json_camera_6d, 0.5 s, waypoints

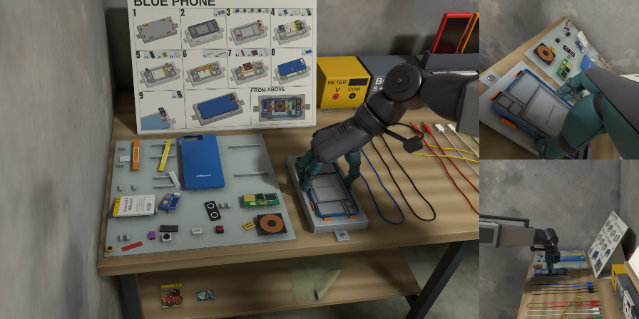R 168 42 815, -5 72 69, -99 8 -15, 75, tips 15 1 122, 23 91 122, 6 91 123, -8 28 64, -17 31 56. Base. Camera 588, 6 -76 -65
{"arm": {"position": [0.168, 0.042, 0.815], "rotation": [0.160, 0.686, -0.709, -0.986, 0.077, -0.148], "gripper": 0.075, "thumb": [0.015, 0.001, 0.122], "index": [0.023, 0.091, 0.122], "middle": [0.006, 0.091, 0.123], "ring": [-0.008, 0.028, 0.064], "little": [-0.017, 0.031, 0.056]}, "base": [0.000, 0.000, 0.000]}

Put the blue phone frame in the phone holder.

{"arm": {"position": [0.168, 0.042, 0.815], "rotation": [0.161, 0.686, -0.710, -0.986, 0.079, -0.147], "gripper": 0.085, "thumb": [0.015, -0.004, 0.122], "index": [0.023, 0.097, 0.121], "middle": [0.006, 0.098, 0.123], "ring": [-0.007, 0.028, 0.066], "little": [-0.016, 0.031, 0.059]}, "base": [0.000, 0.000, 0.000]}
